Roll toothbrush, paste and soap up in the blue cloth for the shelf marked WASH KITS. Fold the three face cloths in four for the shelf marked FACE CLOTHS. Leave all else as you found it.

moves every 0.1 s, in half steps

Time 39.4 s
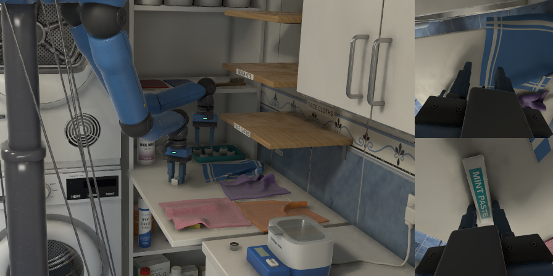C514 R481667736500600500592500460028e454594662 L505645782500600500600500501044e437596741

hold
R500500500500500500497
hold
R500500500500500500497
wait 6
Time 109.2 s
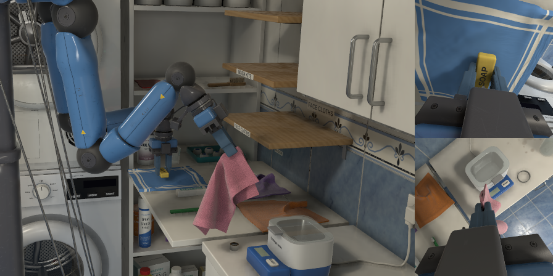C514 R524597593559580490484500401004e433606610 L468662744500600499406500467029e393606717

L501514498
L499516497
L498516499
L500512500
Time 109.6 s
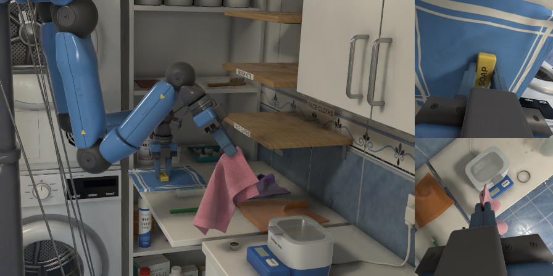C514 R524597593559580490484500401004e433606610 L468666744500600499406500467029e393606717

L500508500
hold
hold
hold
L500500500500500500515
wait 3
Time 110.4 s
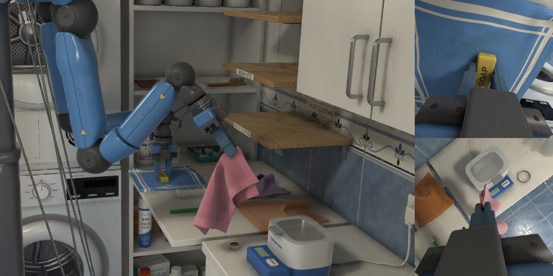C514 R524597593559580490484500401004e433606610 L468667744500600499406500467029e393606717

hold
hold
hold
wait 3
L501486498500498500500
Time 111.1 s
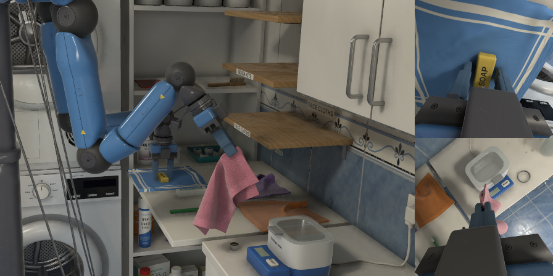C514 R524597593559580490484500401004e433606610 L468667744500600499406500467044e393606717

L501470498500496500500
L501458496500492500500
L502454494500488500500
L503466490500482500500
